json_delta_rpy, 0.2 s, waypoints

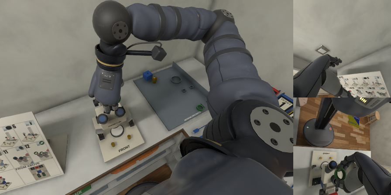R 377 -146 320, 46 -19 -87, -54 71 -44, 29, tips 14 24 124, 24 68 125, 6 69 125, -10 43 56, -22 42 51. L 550 200 444, 0 0 -100, -100 0 0, 96, tips 15 12 123, 21 -106 124, 4 -106 125, -13 -107 122, -28 -104 102. Base. Head -40 50. Camera 109 -50 643, 49 -41 -77, -64 -76 0

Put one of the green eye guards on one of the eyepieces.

{"right": {"position": {"x": -11.6, "y": 45.1, "z": -21.0}, "rotation": {"roll": -0.3, "pitch": -1.1, "yaw": 5.5}, "grip": 0.15, "thumb": {"thumb_x": 2.1, "thumb_y": 26.5, "thumb_z": -8.3}, "index": {"index_x": -2.0, "index_y": -14.8, "index_z": -4.1}, "middle": {"middle_x": -0.4, "middle_y": -13.3, "middle_z": -5.3}, "ring": {"ring_x": -0.1, "ring_y": 0.2, "ring_z": -0.1}, "little": {"little_x": 0.3, "little_y": 0.0, "little_z": -0.1}}, "left": {"position": {"x": 0.3, "y": 0.2, "z": -0.3}}, "head": {"pan": 0.1, "tilt": -0.2}}
